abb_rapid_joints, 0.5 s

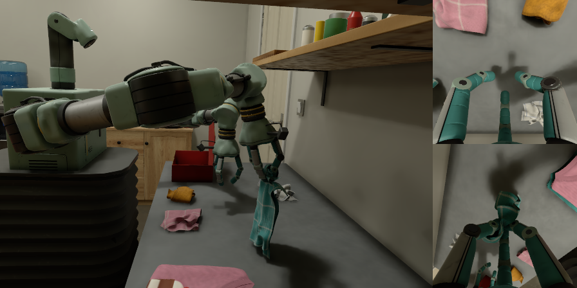R joints 107 36 -95 93 -122 104 26, 585 -195 221, 27 0 -96, -96 4 -27, 0, tips 0 -13 148, 4 2 148, -6 2 148. L joints 85 24 -78 93 -138 124 145, 519 90 114, 0 0 -100, -50 87 0, 40, tips 0 28 146, 24 -14 147, -24 -14 147. Torso joints 307. Base. Camera 386 -898 443, 10 98 -20, 100 -9 4
T_ROB_R: MoveAbsJ [107.1,36.2,-94.7,92.8,-122.1,104.2,26.1], vmax, fine, tool0;
T_ROB_R: g_MoveTo 0.0;
T_ROB_R: Set_thumb [0.0,-13.0,147.6];
T_ROB_R: Set_index [4.4,2.1,147.6];
T_ROB_R: Set_middle [-5.7,1.6,147.9];
T_ROB_L: MoveAbsJ [85.0,23.5,-78.3,93.1,-137.6,124.1,145.2], vmax, fine, tool0;
T_ROB_L: g_MoveTo 40.3;
T_ROB_L: Set_thumb [0.0,28.4,146.3];
T_ROB_L: Set_index [24.1,-14.1,146.9];
T_ROB_L: Set_middle [-24.5,-13.8,146.9];
Set_torso [306.7];
Set_base [0.0,0.0,0.0];

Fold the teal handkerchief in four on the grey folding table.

T_ROB_R: MoveAbsJ [107.2,36.6,-94.8,93.2,-122.0,103.6,24.2], vmax, fine, tool0;
T_ROB_R: g_MoveTo 17.0;
T_ROB_R: Set_thumb [0.0,5.8,137.3];
T_ROB_R: Set_index [-17.7,-10.4,130.6];
T_ROB_R: Set_middle [18.3,-10.5,130.7];
T_ROB_L: g_MoveTo 40.1;
T_ROB_L: Set_thumb [0.0,28.3,146.0];
T_ROB_L: Set_index [24.4,-14.5,146.1];
T_ROB_L: Set_middle [-25.1,-14.1,146.3];
Set_base [-0.1,0.2,0.0];
